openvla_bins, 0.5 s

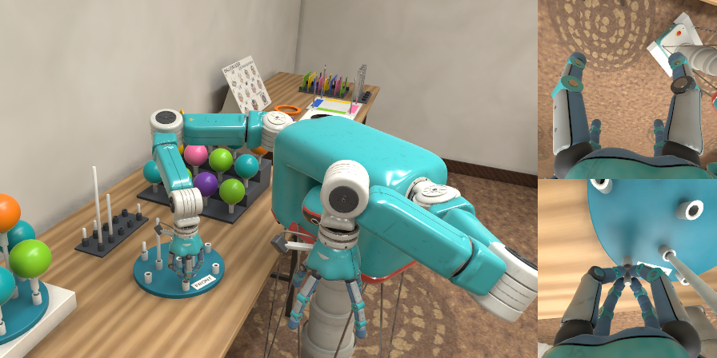R -219 250 1284, -7 90 43, 95 -8 31, 11, tips 0 -12 123, 13 0 124, 0 12 123, -11 0 124. L 95 206 791, -7 90 43, -62 -38 68, 126, tips 0 73 123, 73 0 123, 0 -73 123, -73 0 123. Base. Camera 1602, 7 -90 -43

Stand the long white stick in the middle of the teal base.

105 84 102 128 128 128 81 128 117 129 139 128 127 128 138 128 117 128 128 128 128 128 128 128 128 255 128 128 128 128 128 128 128 128 128 128 128 128 128 128 128
